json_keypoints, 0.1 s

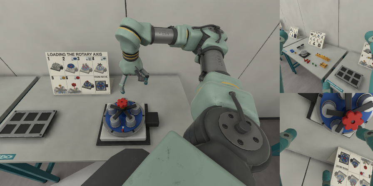R 420 -350 292, 15 -11 -98, 74 67 4, 117, tips 0 -67 146, 58 33 147, -58 33 147. L 440 370 634, 99 -10 -7, -6 -90 43, 142, tips 0 82 147, 71 -41 147, -71 -41 147. Base. Head -46 46. Camera 81 -56 675, 48 -50 -72, -72 -70 0
{"right": {"points": [401.2, -336.7, 409.8, 368.6, -395.7, 289.1, 470.6, -303.7, 294.9], "thumb": [0.0, -66.8, 146.4], "index": [57.9, 33.2, 146.6], "middle": [-57.6, 33.2, 146.7]}, "left": {"points": [321.3, 381.4, 642.7, 435.6, 296.4, 668.7, 445.2, 442.7, 599.6], "thumb": [0.0, 82.0, 146.6], "index": [71.1, -41.0, 146.5], "middle": [-71.1, -41.0, 146.5]}, "base": [0.0, 0.0, 0.000], "head": [-0.799, 0.800]}

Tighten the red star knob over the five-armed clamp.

{"right": {"points": [379.1, -398.8, 411.1, 374.6, -481.2, 299.9, 458.4, -371.3, 300.9], "thumb": [0.0, -67.1, 146.3], "index": [58.7, 33.8, 146.4], "middle": [-58.4, 33.5, 146.5]}, "left": {"points": [320.8, 380.4, 643.1, 435.1, 295.3, 669.1, 444.7, 441.7, 600.1]}, "base": [0.1, 0.1, 0.000], "head": [-0.797, 0.800]}
